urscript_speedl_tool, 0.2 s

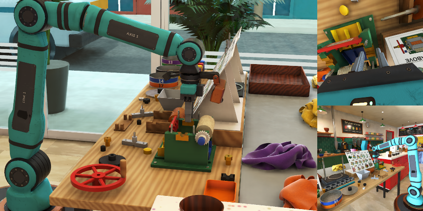R 107 513 1527, 0 100 0, 22 0 98, 35. Base. Camera 1414, 0 30 96, 100 -1 0

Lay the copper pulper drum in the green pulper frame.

speedl(in_tool([0.010, -0.027, -0.062, 0.00, 0.00, 0.41]), a=5)
rq_move(168)
set_base([0.000, 0.000, 0.00])
